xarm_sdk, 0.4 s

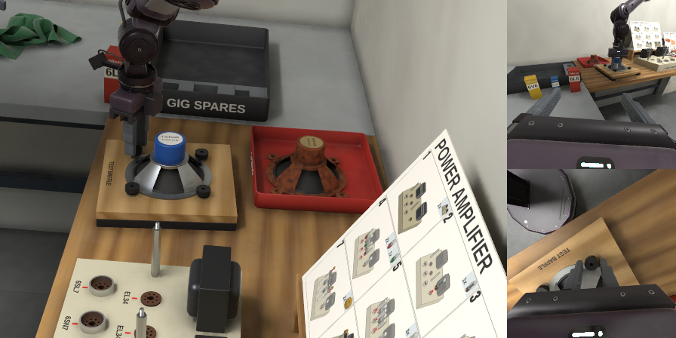R 430 -114 61, 0 0 -100, 95 33 0, 30. L 408 350 162, 38 -91 -15, -93 -37 -8, 110. Base. Camera -425 -1094 840, 66 53 -53, 67 -73 10
right.set_servo_cartesian([430.0, -114.3, 60.6, 180.0, 0.1, 109.0])
right.set_gripper_position(234)
left.set_servo_cartesian([407.7, 350.3, 162.2, -151.0, -80.0, -96.9])
left.set_gripper_position(850)
base.move(0.0, 0.0, 0.0)

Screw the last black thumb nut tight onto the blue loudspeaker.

right.set_servo_cartesian([429.7, -114.0, 61.1, 180.1, 0.1, 109.0])
right.set_gripper_position(126)
left.set_servo_cartesian([407.7, 350.3, 162.3, -150.7, -79.9, -97.2])
